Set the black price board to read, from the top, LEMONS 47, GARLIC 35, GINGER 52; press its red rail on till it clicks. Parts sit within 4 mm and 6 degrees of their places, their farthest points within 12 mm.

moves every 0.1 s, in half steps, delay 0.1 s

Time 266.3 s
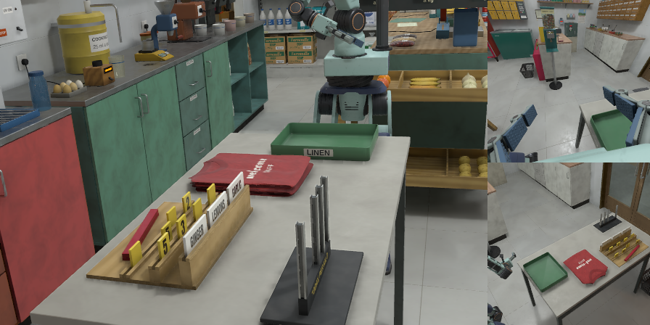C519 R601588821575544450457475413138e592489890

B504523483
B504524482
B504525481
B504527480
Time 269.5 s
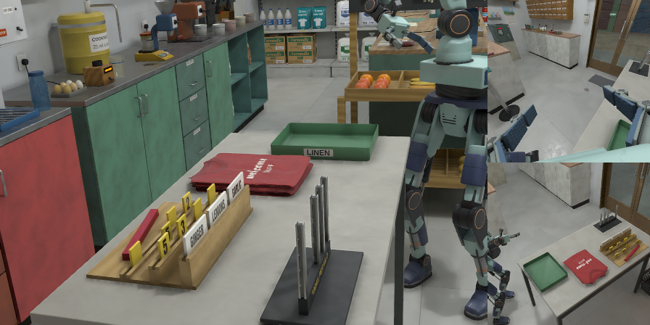C519 R642588763531544416414475456138e676489823

B507540471
B507539471
B506538472
B506538472
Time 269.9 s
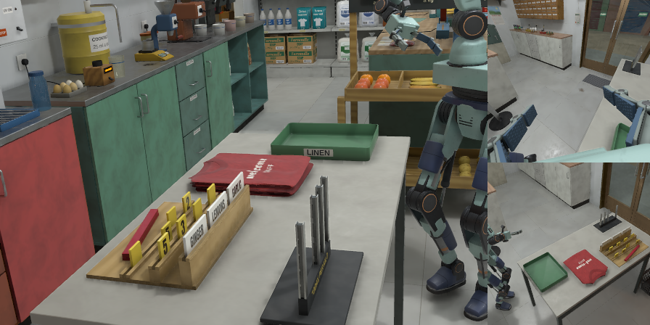C519 R644588753523544413410475464138e684489810

B506537472
B506537472
B506536473
B506535474
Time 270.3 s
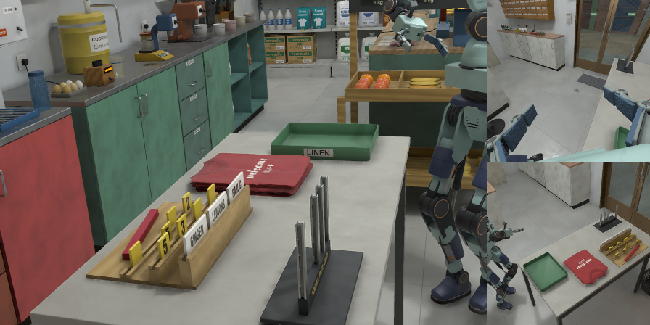C519 R646588744516544412408475471138e690489797

B506535475
B506534475
B505533476
B505531476
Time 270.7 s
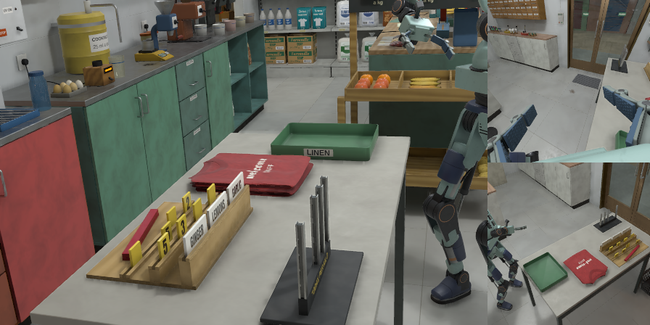C519 R646588735509544411406475479138e694489785

B505531477
B505530478
B505529479
B504527480
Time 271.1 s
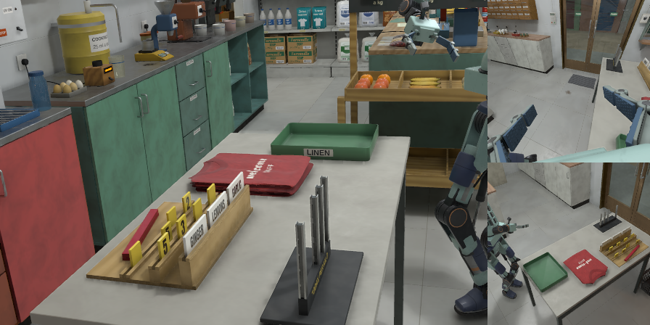C519 R646588727503544410404475485138e697489774

B504525481
B504525481
B504524483
B503523484
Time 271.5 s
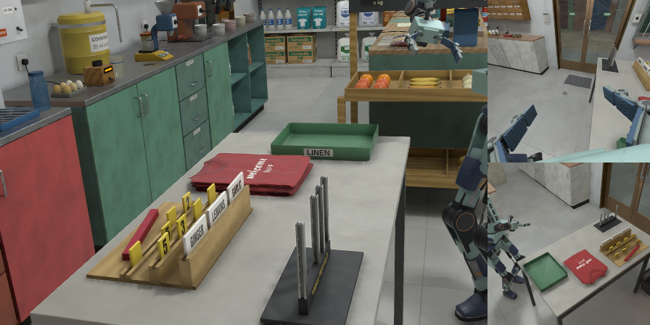C519 R646588720497544410404475491138e700489764

B503521484
B503519485
B503518487
B503517488
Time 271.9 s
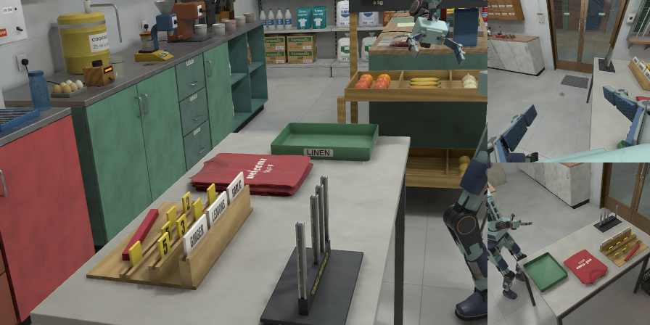C519 R645588715493544410403475495138e701489757

B502515488
B502514489
B502513491
B502511492
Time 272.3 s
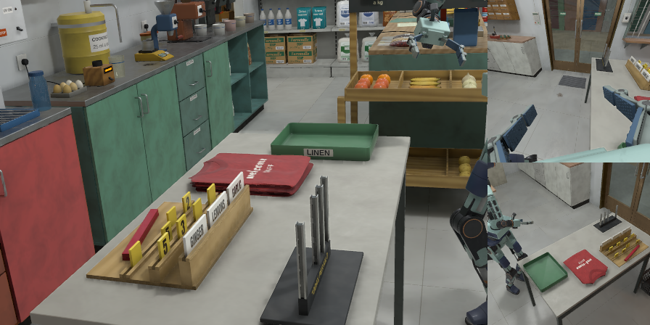C519 R645588712490544411403475499138e702489751

B501509493
B501508494
B501507495
B501505496
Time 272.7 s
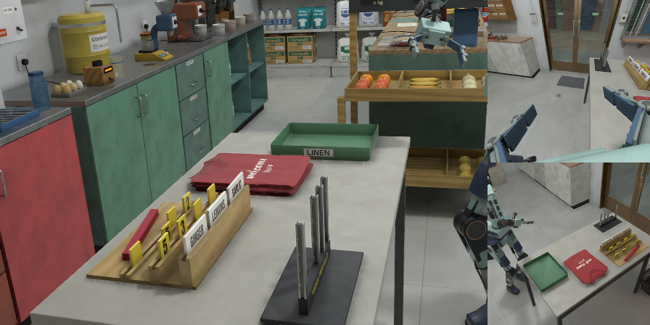C519 R644588709488544411403475500138e702489748

B500503498
hold
hold
hold
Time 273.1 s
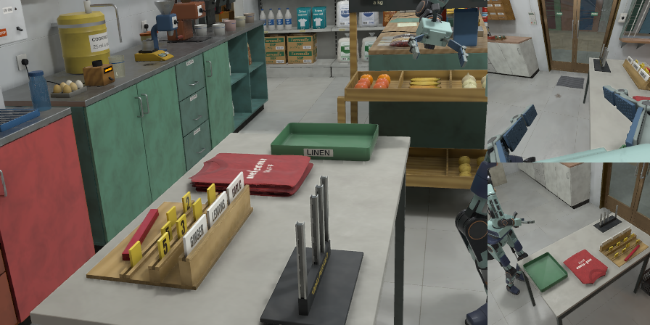C519 R644588708488544411403475501138e702489748

hold
R500490500e500490500
R500474500e500474500
R500464500e498464500
R500468500e498466500
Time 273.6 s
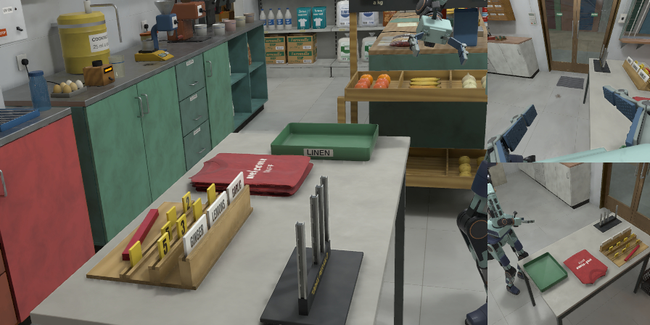C519 R644584709488544411403475501138e703484747

R500480500e498478502
hold
hold
hold
